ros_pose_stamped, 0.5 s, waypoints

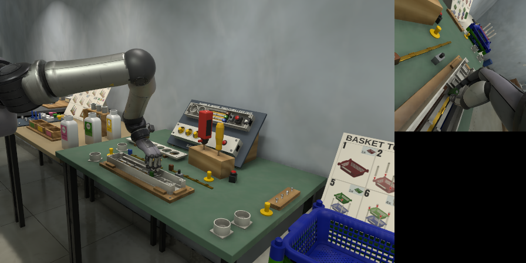R 395 -320 41, -2 0 -100, -25 -97 1, 7, tips 13 25 104, 13 52 105, 6 38 53, -9 36 47. Base. Camera -364 -844 433, 87 42 -26, 44 -89 5
pose: {position: {x: 0.3948, y: -0.3201, z: 0.0409}, orientation: {x: 0.992, y: -0.127, z: -0.010, w: 0.001}}
gripper: {position: 0.0068}
thumb: {thumb_x: 0.0128, thumb_y: 0.0254, thumb_z: 0.1040}
index: {index_x: 0.0129, index_y: 0.0517, index_z: 0.1052}
middle: {middle_x: 0.0056, middle_y: 0.0379, middle_z: 0.0526}
ring: {ring_x: -0.0086, ring_y: 0.0359, ring_z: 0.0469}
base: {forward: 0.0000, left: 0.0000, turn_left: 0.000}

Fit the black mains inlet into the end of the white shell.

pose: {position: {x: 0.3949, y: -0.3201, z: 0.0405}, orientation: {x: 0.992, y: -0.127, z: -0.010, w: 0.001}}
gripper: {position: 0.0139}
thumb: {thumb_x: 0.0128, thumb_y: 0.0207, thumb_z: 0.1041}
index: {index_x: 0.0129, index_y: 0.0565, index_z: 0.1053}
middle: {middle_x: 0.0056, middle_y: 0.0369, middle_z: 0.0566}
ring: {ring_x: -0.0086, ring_y: 0.0349, ring_z: 0.0509}
base: {forward: 0.0000, left: -0.0002, turn_left: 0.000}
